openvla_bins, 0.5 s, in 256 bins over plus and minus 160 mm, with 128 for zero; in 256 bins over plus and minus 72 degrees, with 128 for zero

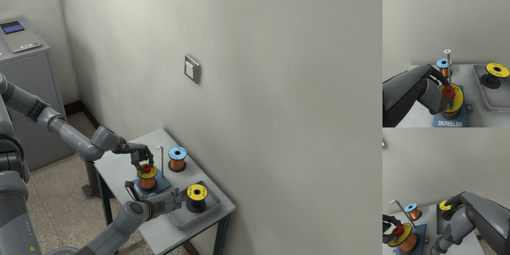R -106 237 1248, -16 3 99, 98 -9 17, 96, tips 16 -12 122, 29 106 123, 6 107 125, -18 107 121. L -180 157 1413, 33 88 35, -54 47 -70, 13, tips 16 -27 123, 25 -67 125, 6 -45 63, -14 -43 56. Camera 1184, 5 -74 -67

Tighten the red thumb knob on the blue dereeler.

128 128 128 128 128 128 255 128 128 128 128 128 128 128 128 128 128 128 128 130 127 129 127 150 148 0 128 125 127 128 130 127 128 128 128 128 128 128
